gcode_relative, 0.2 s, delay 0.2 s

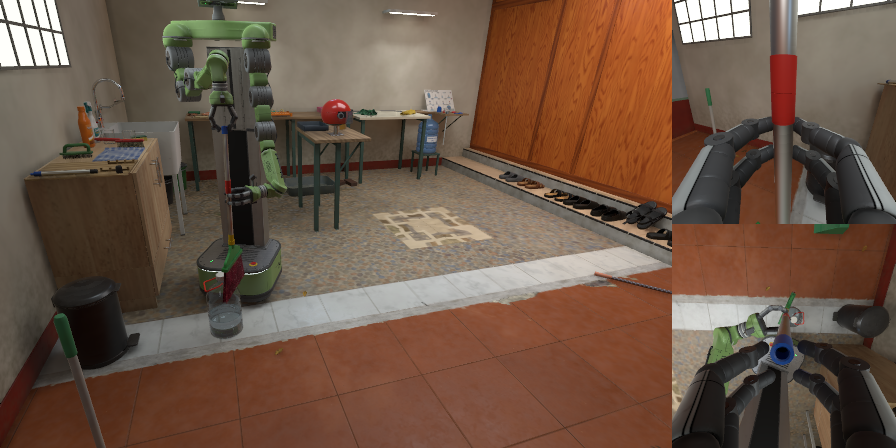R 482 163 1093, 0 0 -100, 45 -89 0, 31, tips 18 -24 147, 18 23 147, -18 18 145, -18 -18 145. L 497 161 785, 71 -71 0, -71 -71 0, 13, tips 18 13 146, 18 -16 145, -18 -15 146, -18 14 146. Base. Camera 2040 807 1347, -92 -9 -39, -11 99 2

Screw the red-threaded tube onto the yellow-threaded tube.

T1 G91 G1 X4.1 Y-4.8 Z-0.1 A0.0 B0.1 C20.5 S31.6
T2 G91 G1 X0.0 Y0.0 Z0.0 A0.0 B0.0 C0.0 S0.3
